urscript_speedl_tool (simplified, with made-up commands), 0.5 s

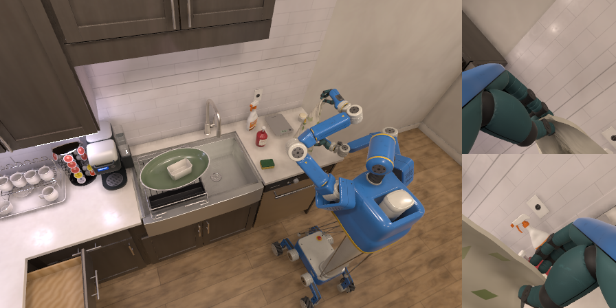R 621 1330 1255, -98 9 -17, -17 0 99, 29, tips 15 25 124, 21 69 125, 4 69 125. L 565 914 1186, -32 71 62, 33 70 -63, 0, tips 16 -38 124, 22 -53 126, 6 -52 126. Base. Camera 2475, 5 77 64, 100 -7 0

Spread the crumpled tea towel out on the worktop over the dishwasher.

right: speedl(in_tool([0.000, 0.000, 0.000, 0.00, 0.00, 0.00]), a=5)
right: rq_move(220)
right: set_thumb([0.000, 0.009, 0.000])
right: set_index([0.000, -0.015, 0.000])
right: set_middle([0.000, -0.015, 0.000])
left: speedl(in_tool([0.000, 0.000, 0.000, 0.00, 0.00, 0.00]), a=5)
left: rq_move(255)
left: set_thumb([0.000, 0.000, 0.000])
left: set_index([0.000, 0.000, 0.000])
left: set_middle([0.000, 0.000, 0.000])
set_base([0.000, 0.000, 0.000])
